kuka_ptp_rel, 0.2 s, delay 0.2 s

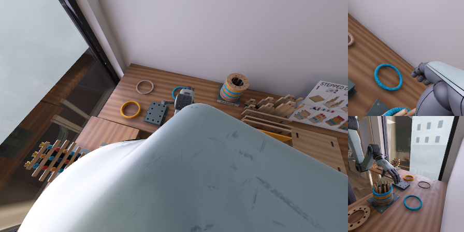R joints 72 1 131 0 -93 -1, 236 -431 996, -1 -4 -100, 32 -95 3, 115, tips 20 -36 134, 27 148 134, 5 148 134, -16 149 130. Torso joints 713. Base. Head -57 64. Camera 64 -52 1672, 24 -37 -90, -84 -54 0

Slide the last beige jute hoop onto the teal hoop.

PTP_REL {A1 -5.35, A2 2.22, A3 -5.62, A4 -3.14, A5 2.90, A6 4.34}
